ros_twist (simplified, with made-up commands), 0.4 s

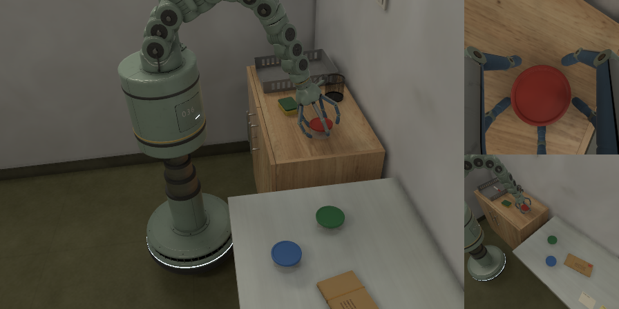R 509 324 836, 29 22 -93, 31 -94 -12, 105, tips 0 -59 191, 56 -18 192, 34 47 191, -34 47 191, -56 -18 192. Camera 1186 -893 1797, -55 57 -62, 76 64 -8

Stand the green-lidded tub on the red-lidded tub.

twist: {linear: {x: 0.008, y: -0.069, z: 0.136}, angular: {x: 0.00, y: -0.01, z: -0.05}}
gripper: {position: 0.116}
thumb: {thumb_x: 0.000, thumb_y: -0.005, thumb_z: 0.000}
index: {index_x: 0.005, index_y: -0.003, index_z: 0.000}
middle: {middle_x: 0.005, middle_y: 0.005, middle_z: 0.000}
ring: {ring_x: -0.005, ring_y: 0.005, ring_z: 0.000}
little: {little_x: -0.005, little_y: -0.003, little_z: 0.000}
